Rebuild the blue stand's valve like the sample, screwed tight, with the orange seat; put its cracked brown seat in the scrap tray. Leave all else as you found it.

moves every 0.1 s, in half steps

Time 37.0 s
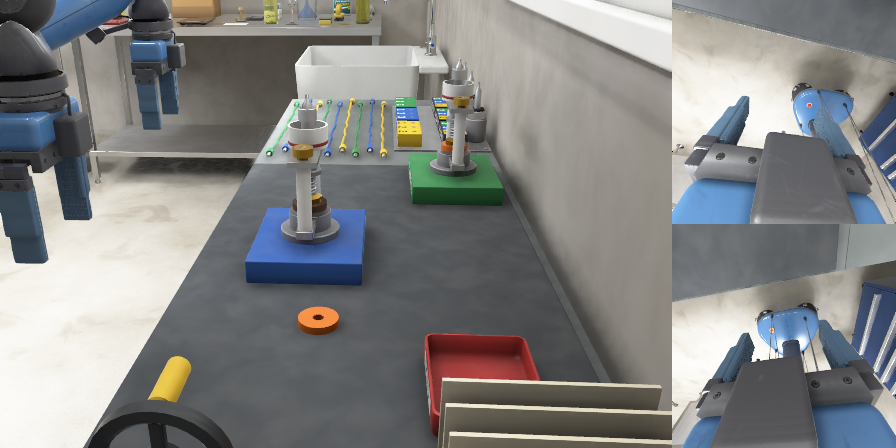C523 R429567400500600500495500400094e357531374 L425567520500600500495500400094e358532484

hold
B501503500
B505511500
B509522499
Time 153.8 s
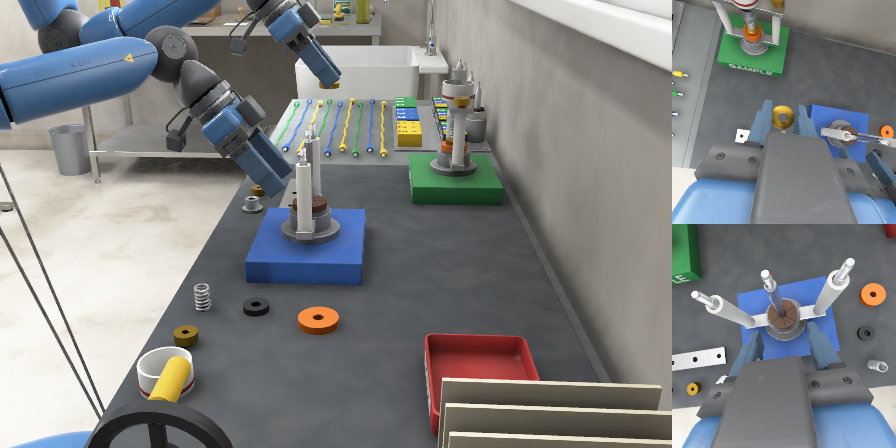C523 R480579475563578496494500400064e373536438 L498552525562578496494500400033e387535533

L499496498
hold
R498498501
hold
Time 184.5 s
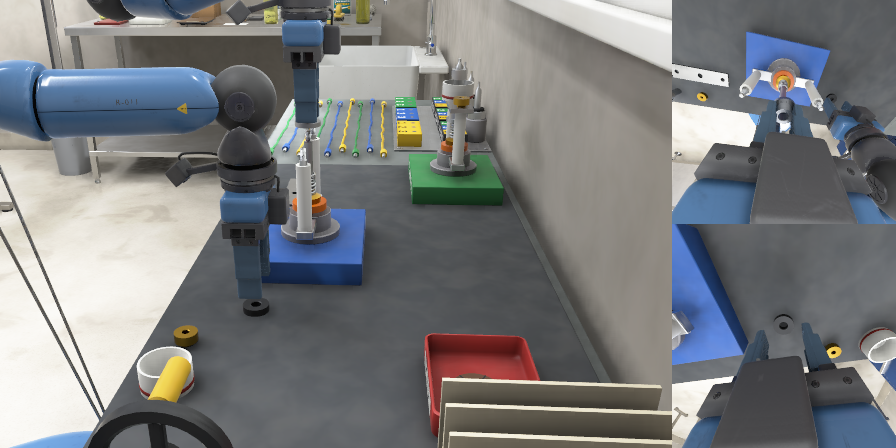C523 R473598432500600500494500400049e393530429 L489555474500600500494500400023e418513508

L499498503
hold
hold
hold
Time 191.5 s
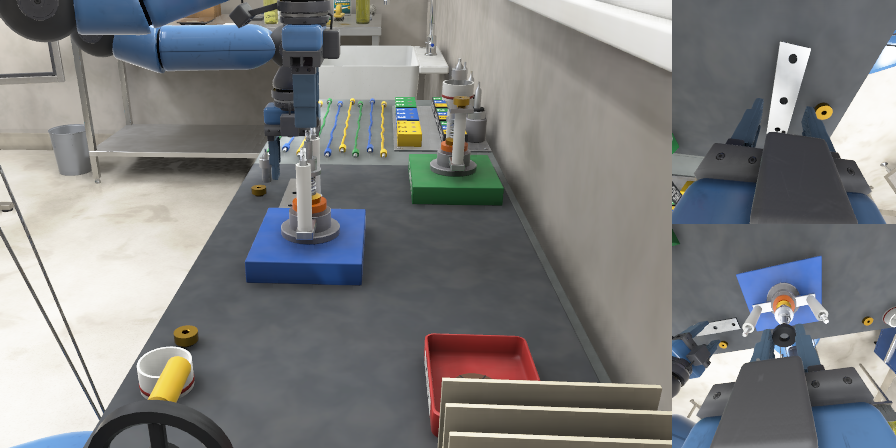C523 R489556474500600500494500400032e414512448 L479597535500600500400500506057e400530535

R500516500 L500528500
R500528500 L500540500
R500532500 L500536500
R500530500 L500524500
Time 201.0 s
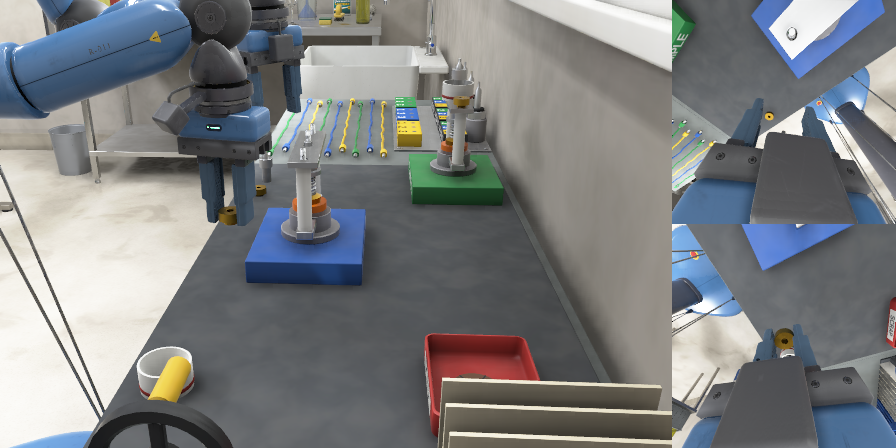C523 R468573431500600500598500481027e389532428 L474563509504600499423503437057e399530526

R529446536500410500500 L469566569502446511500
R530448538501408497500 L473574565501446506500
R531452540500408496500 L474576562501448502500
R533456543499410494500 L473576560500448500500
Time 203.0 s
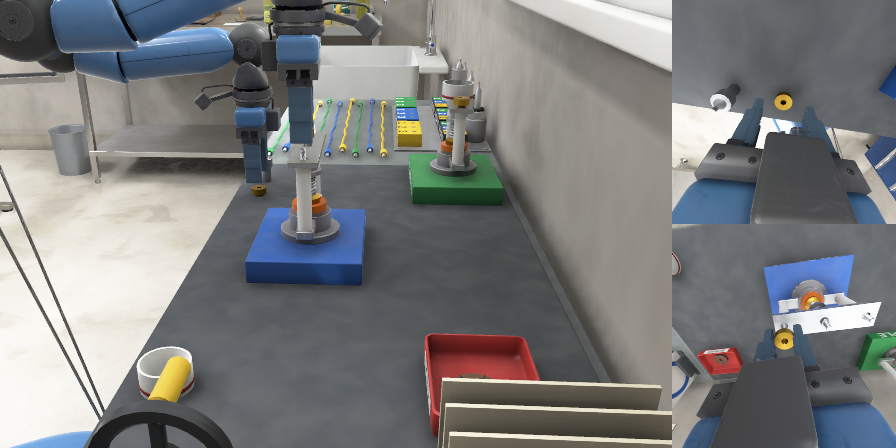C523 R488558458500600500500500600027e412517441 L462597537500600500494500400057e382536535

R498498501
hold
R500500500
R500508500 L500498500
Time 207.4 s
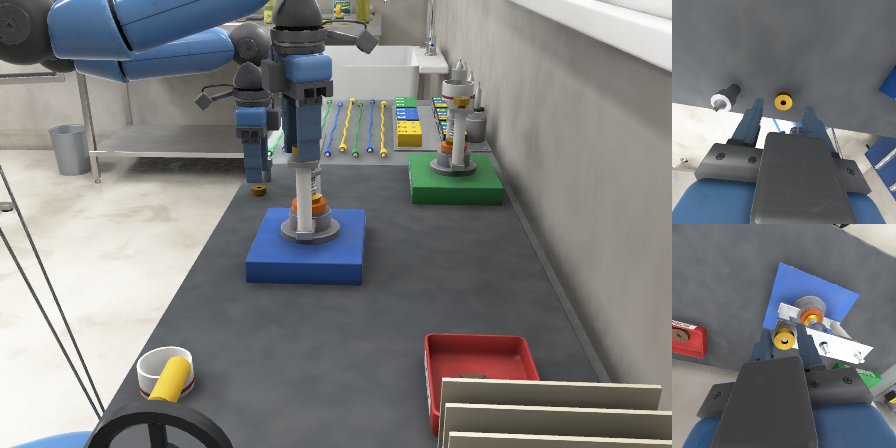C523 R487563458500600500456500590036e411518440 L462597537500600500494500400057e382536535

R500498500500464500500
R501498502500416500500
R501498502500390500500
R500498500500384500500
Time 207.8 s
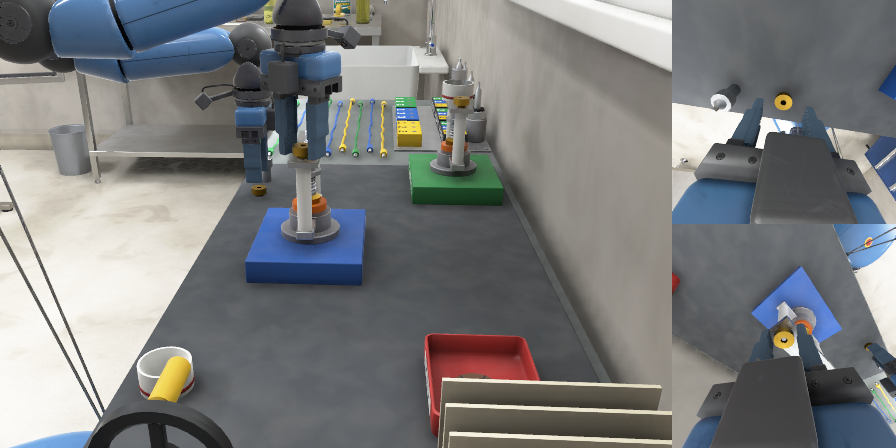C523 R488563458500600500411500545036e411517441 L462597537500600500494500400057e382536535

R500500500500384500500
R500500500500384500500
R500500500500384500500
R500498500500384500500
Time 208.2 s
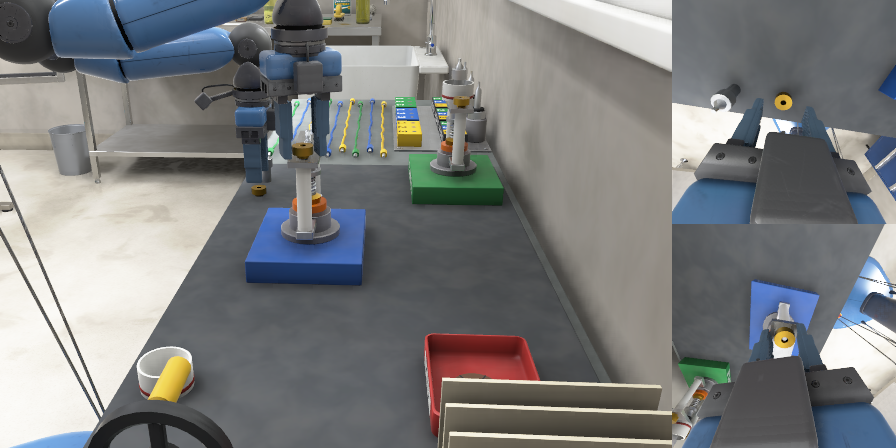C523 R488563458500600500409500459036e411517441 L462597537500600500494500400057e382536535

R497500499500384500500
R497500499500384500500
R500500500501384502500
R500498500501384502500
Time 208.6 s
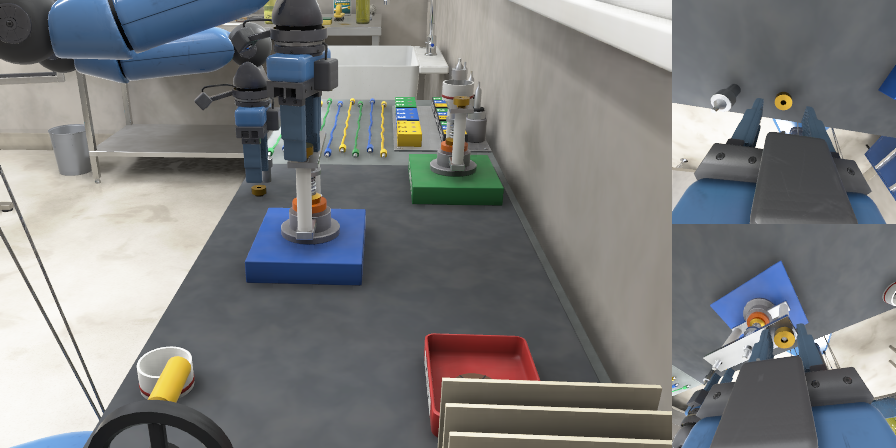C523 R488563458500600500475500403036e411518441 L462597537500600500494500400057e382536535

R500498500500384500500
R500500500500384500500
R500500500500384500500
R500498500500384500500
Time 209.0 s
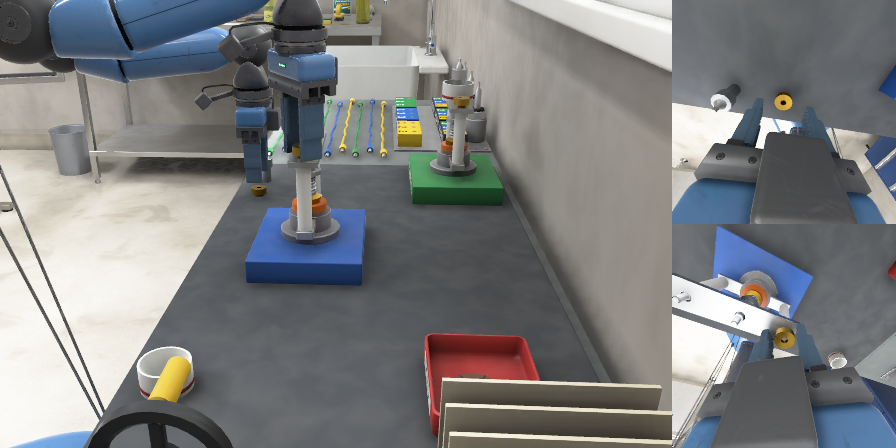C523 R488563458500600500560500420036e411517441 L462597537500600500494500400057e382536535

R500498500500384500500
R500500500500384500500
R498500501500384500500
R498500501500384500500
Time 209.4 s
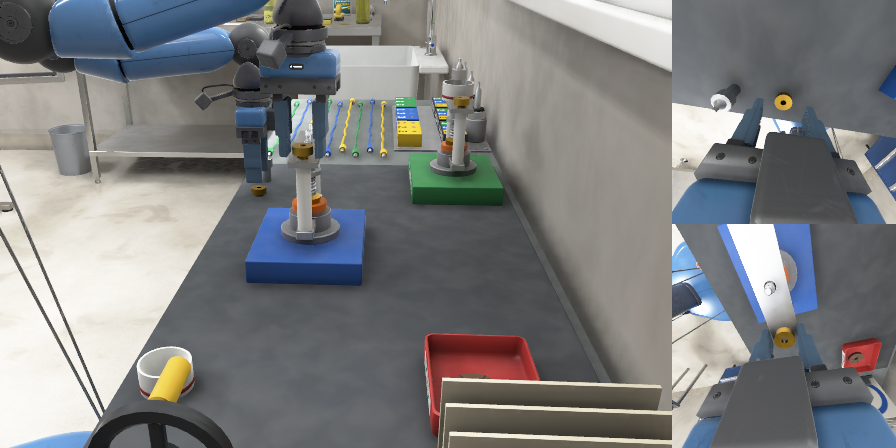C523 R488563458500600500600500497036e411517441 L462597537500600500494500400057e382536535

R500500500500384500500
R499500498500384500500
R499498498500384500500
R500498500500384500500
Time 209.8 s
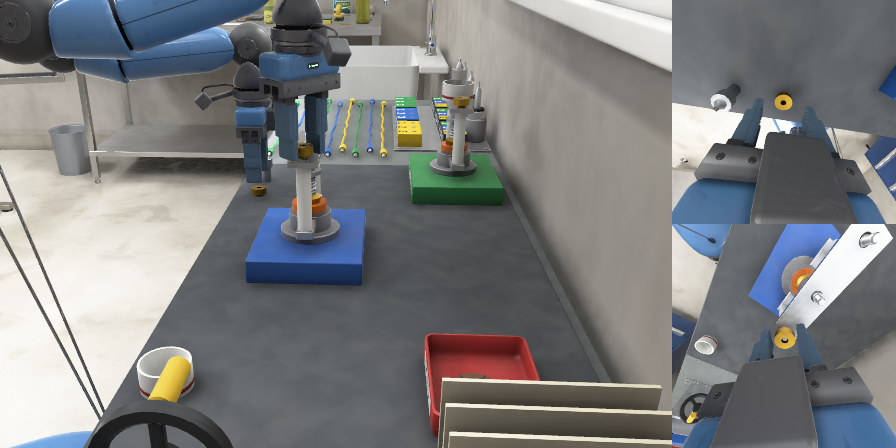C523 R488563458500600500565501576036e411517441 L462597537500600500494500400057e382536535

R500500500502384499500
R500500500500384500500
R500500500500418500500
R498498501500468500500
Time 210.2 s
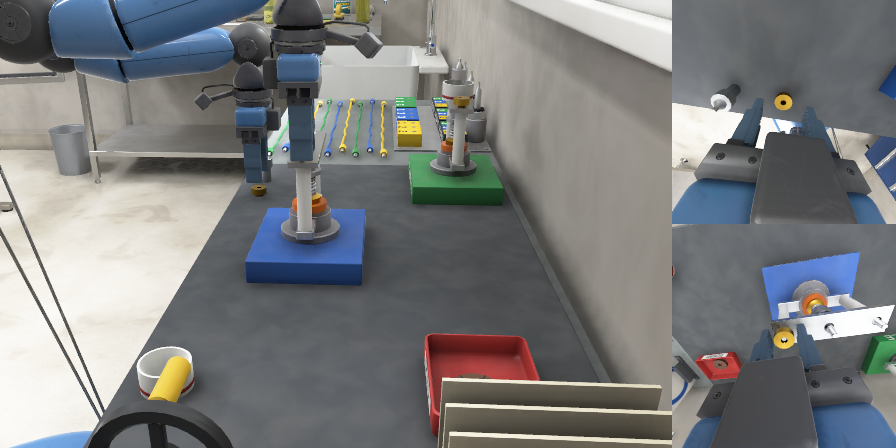C523 R488563458500600500500500600036e411517441 L462597537500600500494500400057e382536535

R500500500500494500500
R500500500
R500498500500500500486
hold
hold
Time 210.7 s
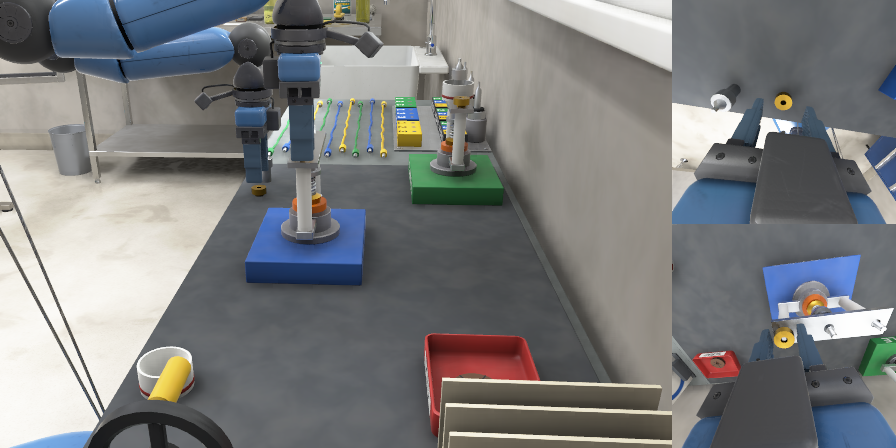C523 R488563458500600500499500600036e411517441 L462597537500600500494500400057e382536535

hold
hold
hold
R498500501500502500500
R498500501500534500491
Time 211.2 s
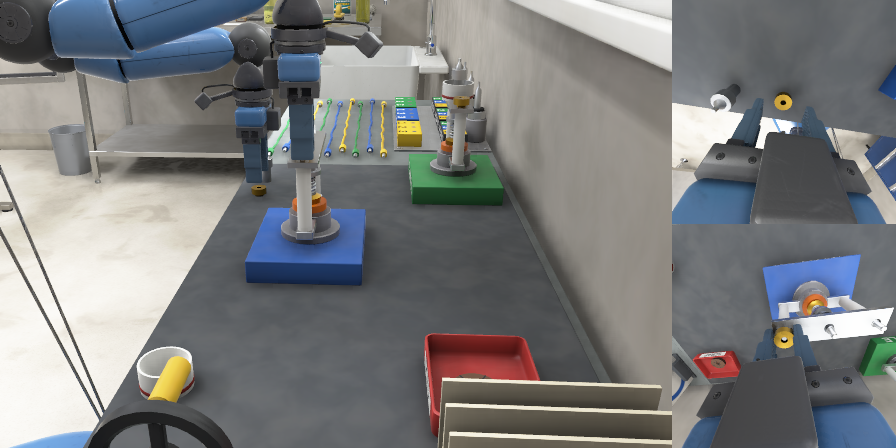C523 R488563458500600500500500600027e411517441 L462597537500600500494500400057e382536535

R498500501500578500500
R498500501500602500500
R498500501500606500500
R498500501500608500500
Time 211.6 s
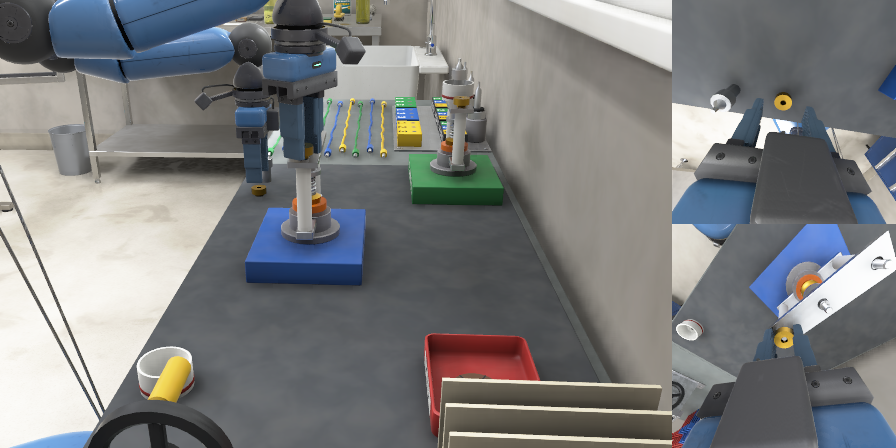C523 R488563458500600500564500577027e411517441 L462597537500600500494500400057e382536535

R498500501500608500500
R498500501500608500500
R498500501500608500500
R498500501500608500500
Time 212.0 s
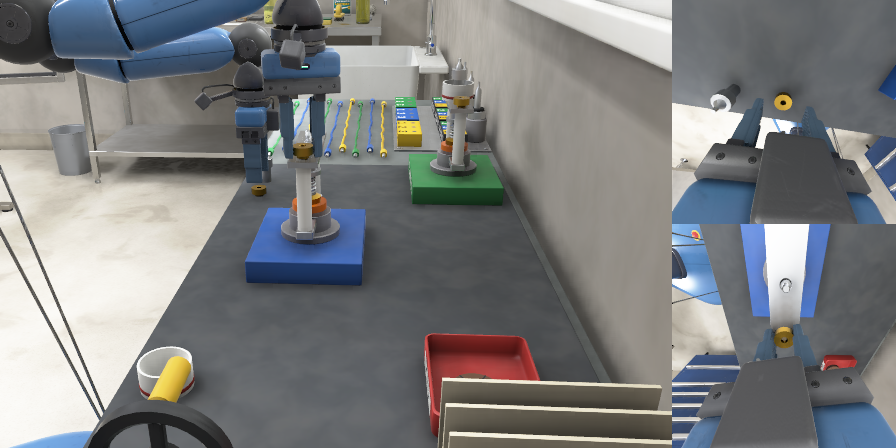C523 R488563458500600500600500504027e411517441 L462597537500600500494500400057e382536535

R498500501500608500500
R498500501500608500500
R498500501500608500500
R500500500500608500500
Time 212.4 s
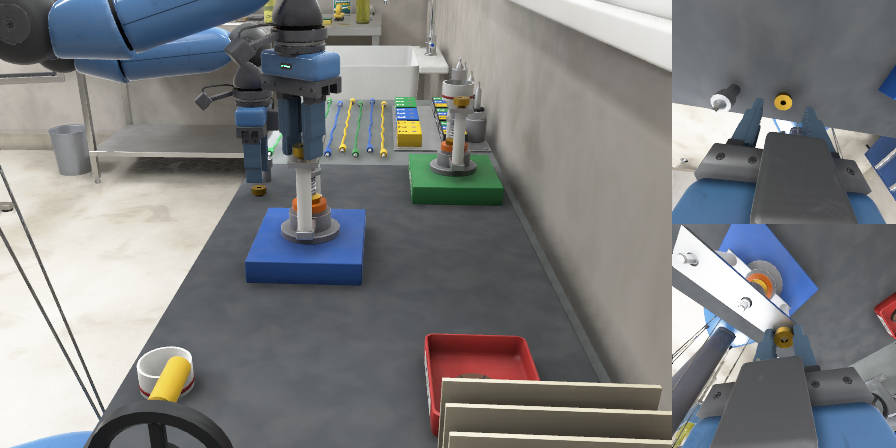C523 R488563458500600500570500429027e411518441 L462597537500600500494500400057e382536535

R500500500500608500500
R500500500500608500500
R500500500500608500500
R498500501500608500500
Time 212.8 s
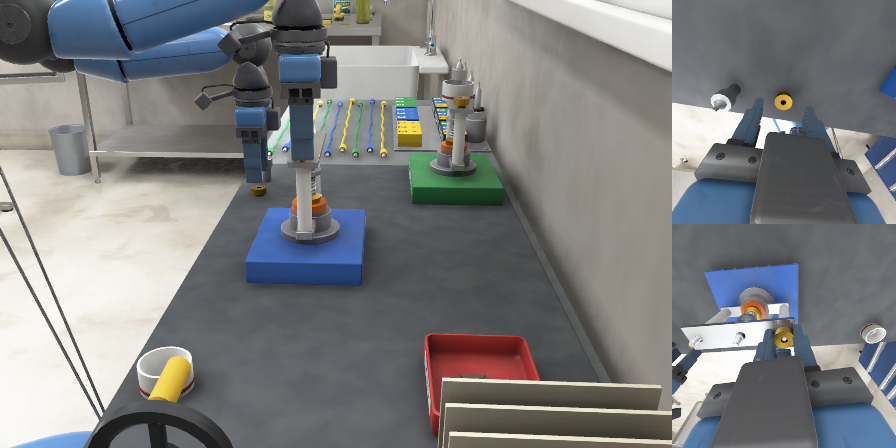C523 R488563458500600500494500400027e411518441 L462597537500600500494500400057e382536535

R498500501500608500500
R498500501500608500500
R500500500500608500500
R500500500500608500500
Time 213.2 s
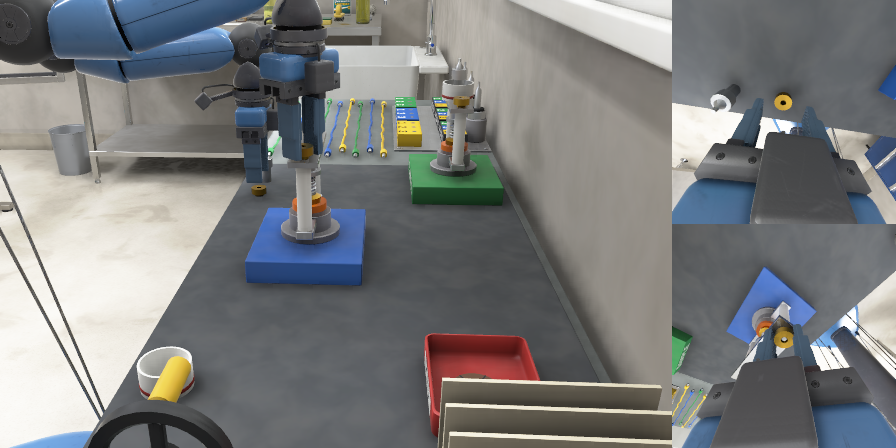C523 R488563458500600500422500437027e411518441 L462597537500600500494500400057e382536535

R500500500500608500500
R500500500500608500500
R500500500500608500500
R498500501500608500500
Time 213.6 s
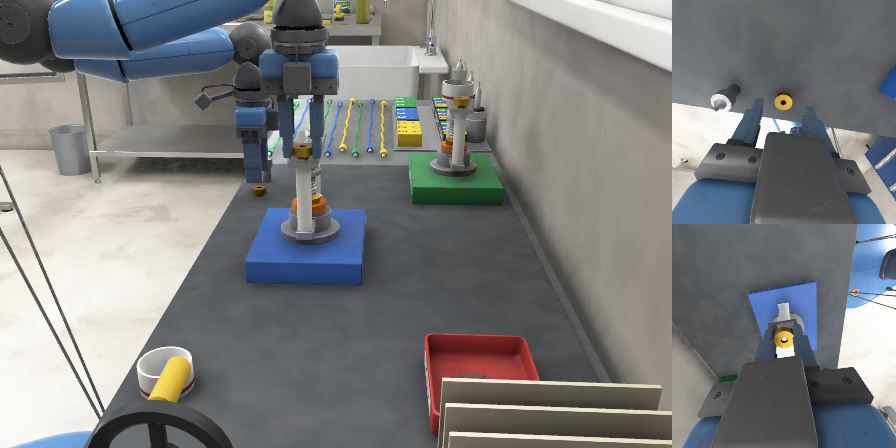C523 R488563458500600500401500515027e411518441 L462597537500600500494500400057e382536535

R498500501500608500500
R498500501500608500500
R498500501500608500500
R498500501500574500500
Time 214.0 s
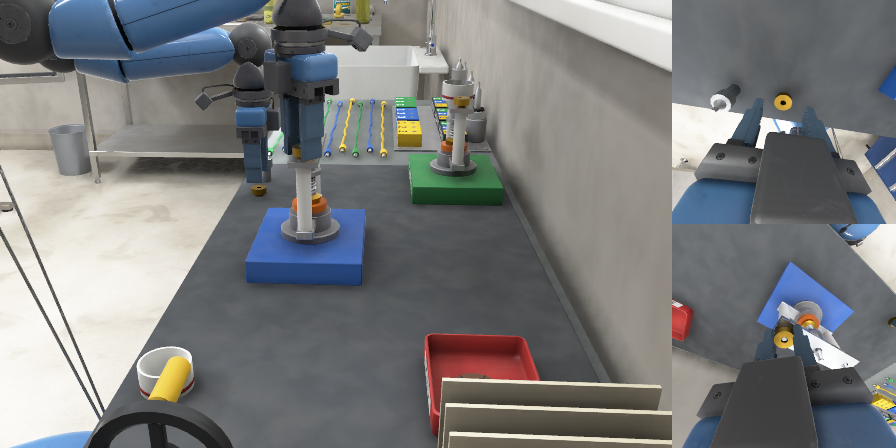C523 R488563458500600500445500583027e411518441 L462597537500600500494500400057e382536535

R498500501500530500500
hold
hold
R498500501500500500510
R498500501500500500509
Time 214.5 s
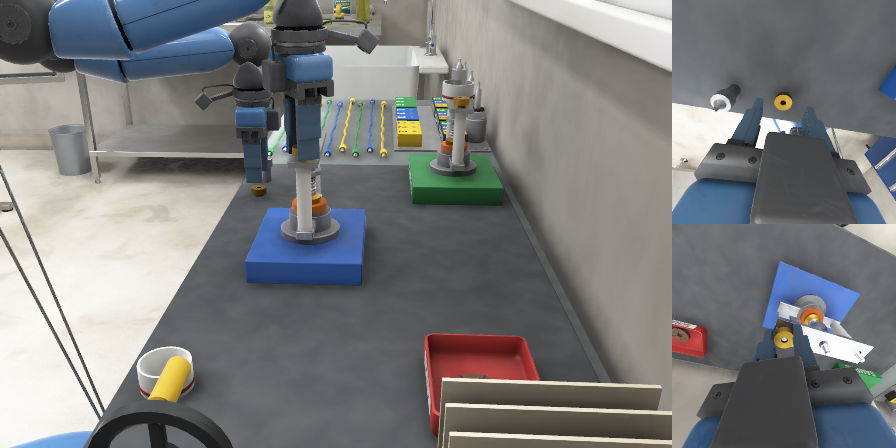C523 R488563458500600500457500590027e411518441 L462597537500600500494500400057e382536535

hold
hold
R500498500500484500500
R502498499500440500500
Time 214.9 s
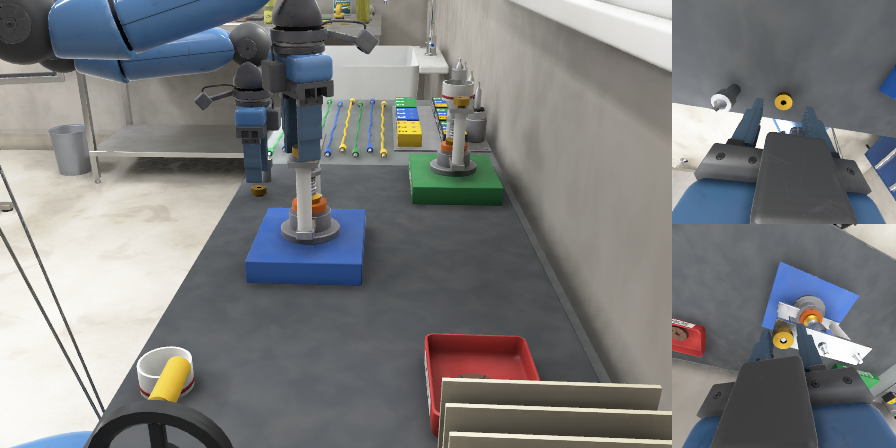C523 R488563459500600500452500588036e411518441 L462597537500600500494500400057e382536535

R501500497500400500500
R499500498500386500500
R500500500500384500500
R500500500500384500500
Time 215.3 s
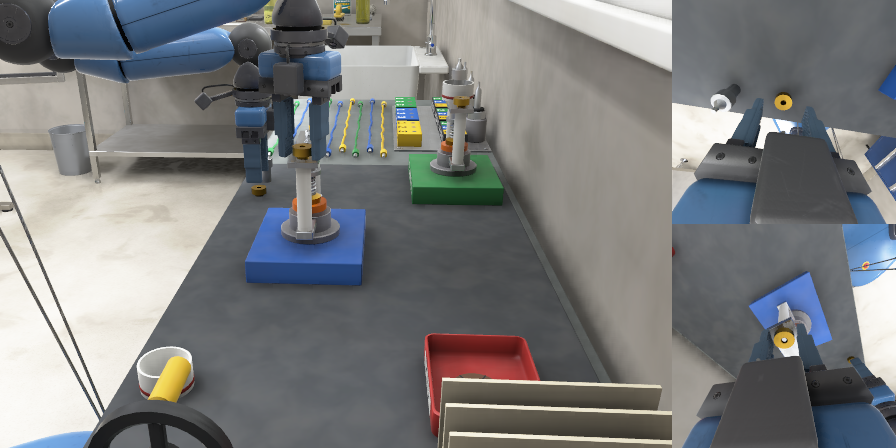C523 R488563458500600500403500524036e411518441 L462597537500600500494500400057e382536535

R500498500500384500500
R498498501500384500500
R498500501500384500500
R500500500501384502500
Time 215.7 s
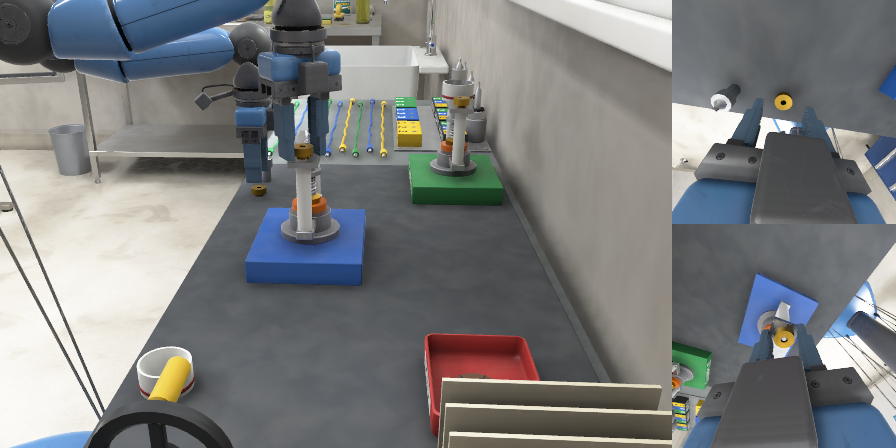C523 R488563458500600500420500440036e410518441 L462597537500600500494500400057e382536535

R500498500501384502500
R500498500500384500500
R500500500500384500500
R500500500500384500500
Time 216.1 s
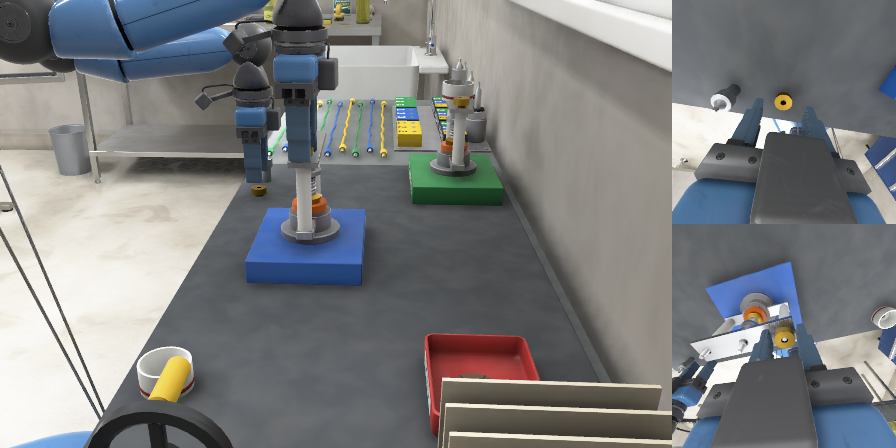C523 R488563458500600500497500400036e411517441 L462597537500600500494500400057e382536535

R500500500500384500500
R499500498500384500500
R500498500500384500500
R500498500500382500500
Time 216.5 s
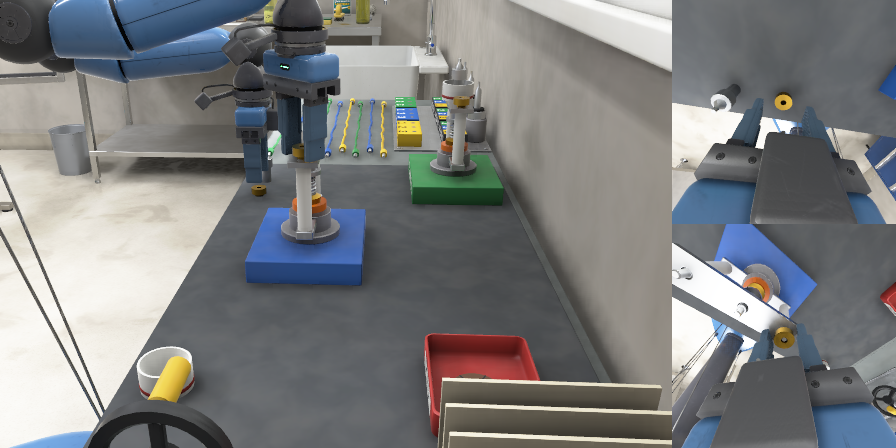C523 R488563458500600500576500435036e411517441 L462597537500600500494500400057e382536535

R498500501500382500500
R498500501500384500500
R500500500500384500500
R500498500500384500500
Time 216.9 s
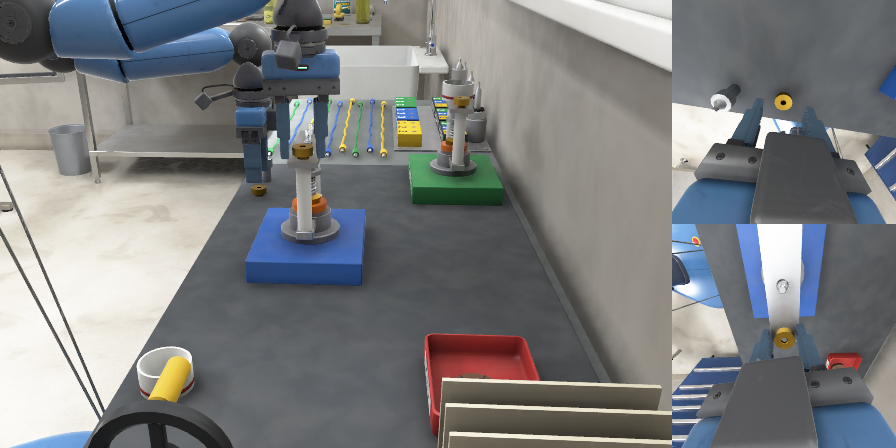C523 R488563458500600500598500520036e411517441 L462597537500600500494500400057e382536535

R499498498500384500500
R500500500502384499500
R500500500502384499500
R500500500500384500500
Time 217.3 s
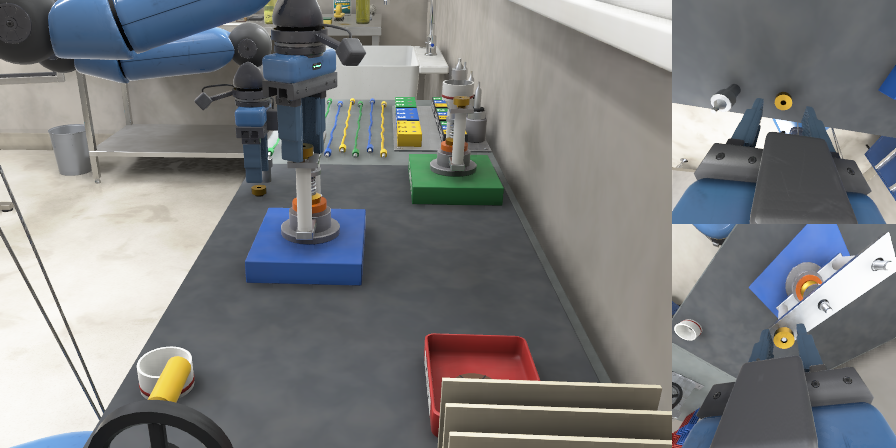C523 R488563458500600500546500589036e411518441 L462597537500600500494500400057e382536535

R497500499500398500500
R498498501500444500500
R500500500500484500500
R500500500
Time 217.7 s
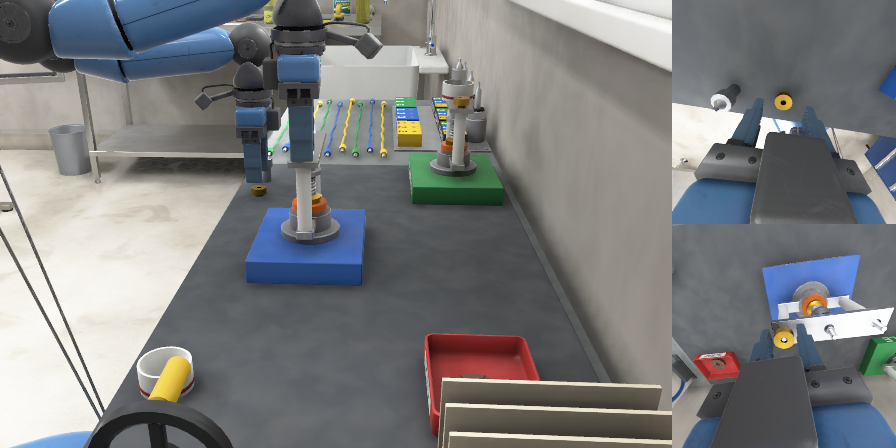C523 R488563458500600500500500600036e411517441 L462597537500600500494500400057e382536535

hold
R500498500500500500486
hold
hold
hold
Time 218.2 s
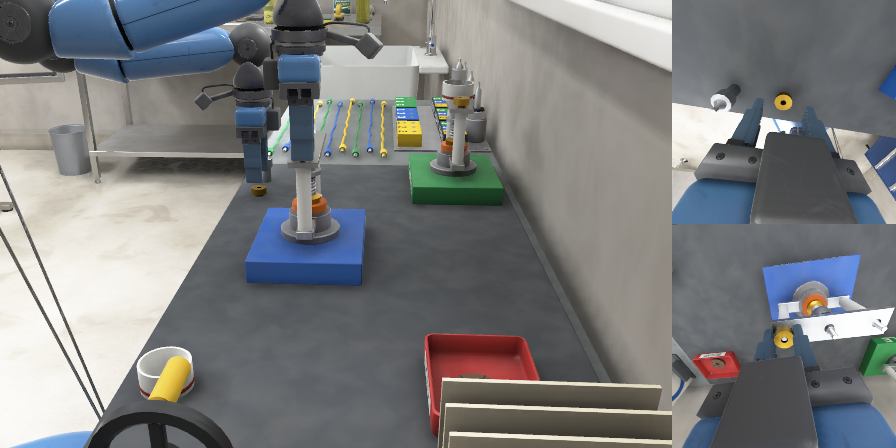C523 R488563458500600500500500600027e411517441 L462597537500600500494500400057e382536535

R498500501500500500492
hold
R498500501500516500500
R500500500500560500500
R500500500500598500500
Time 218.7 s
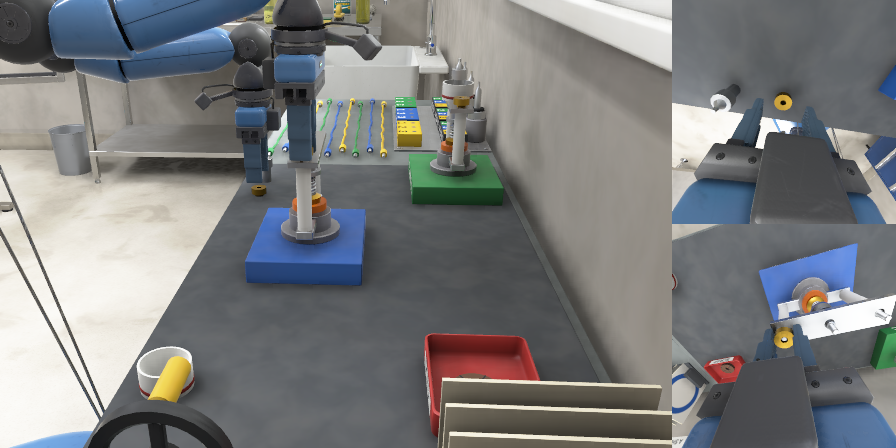C523 R488563458500600500520500598026e411517441 L462597537500600500494500400057e382536535

R500500500500614500500
R498500501500616500500
R498500501500616500500
R498500501500616500500
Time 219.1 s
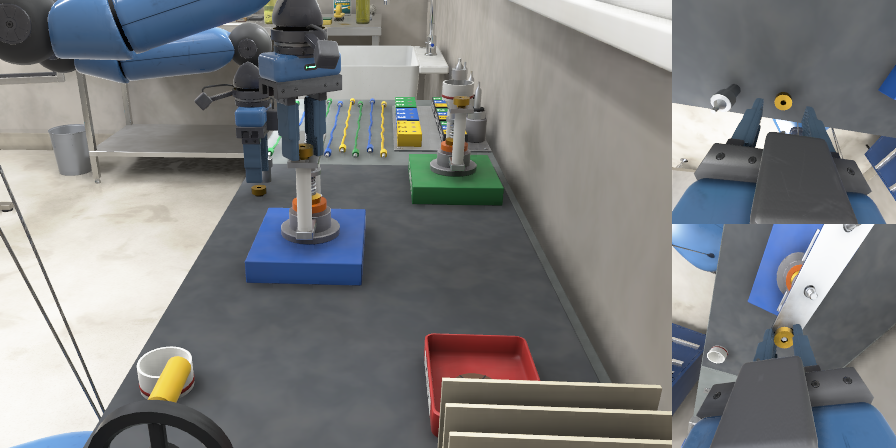C523 R488563458500600500589500546026e411518441 L462597537500600500494500400057e382536535

R498500501500616500500
R500500500500616500500
R500500500500618500500
R500500500500618500500
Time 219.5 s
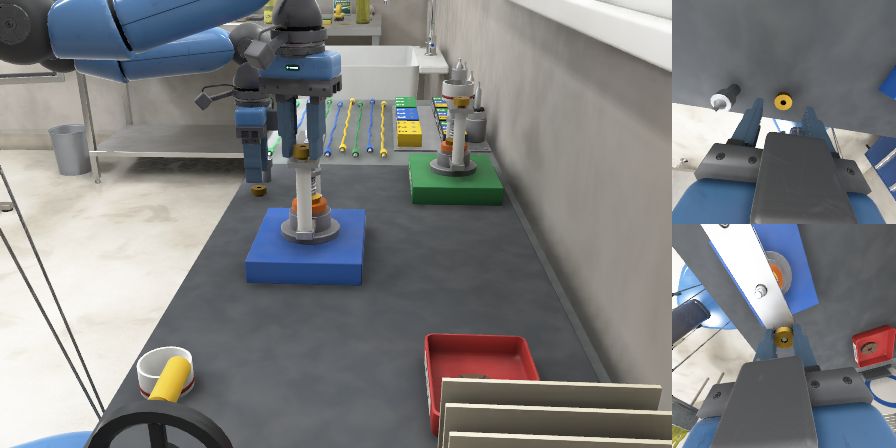C523 R488563458500600500591500460026e411518441 L462597537500600500494500400057e382536535

R500500500500616500500
R500500500500616500500
R500500500500616500500
R500500500500616500500
